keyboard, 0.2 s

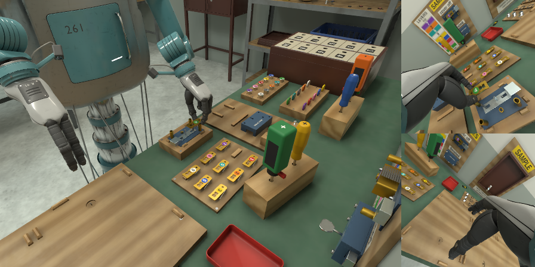R -275 312 372, 0 100 0, 67 0 -75, 96, tips 15 -12 123, 21 106 124, 4 106 125. L -17 427 622, 0 100 -8, -78 5 62, 8, tips 15 -30 124, 17 -60 126, 6 -44 63. Base. Camera 1317, -2 61 79, 100 3 0

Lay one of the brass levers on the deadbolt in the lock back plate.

L> a16 f4 w10 x8 thumb 1 0 0 middle 0 -1 -1
